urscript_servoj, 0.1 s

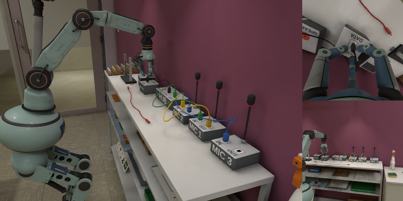R joints 1 24 71 1 73 -92, 551 -3 115, 0 2 -100, -1 100 2, 27, tips 0 -22 146, 18 11 146, -19 10 146. Torso joints 156. Base. Camera 175 -1228 424, 29 89 -35, 95 -31 0
servoj([0.0128, 0.4131, 1.2469, 0.0188, 1.2800, -1.6008])
rq_move(207)
set_thumb([0.000, -0.022, 0.146])
set_index([0.018, 0.011, 0.146])
set_middle([-0.019, 0.010, 0.146])
set_torso([0.156])
set_base([0.000, 0.000, 0.0000])

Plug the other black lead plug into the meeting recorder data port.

servoj([0.0084, 0.4144, 1.2418, 0.0175, 1.2838, -1.5960])
rq_move(216)
set_thumb([0.000, -0.018, 0.146])
set_index([0.015, 0.009, 0.146])
set_middle([-0.015, 0.008, 0.146])
set_base([0.000, 0.000, 0.0003])
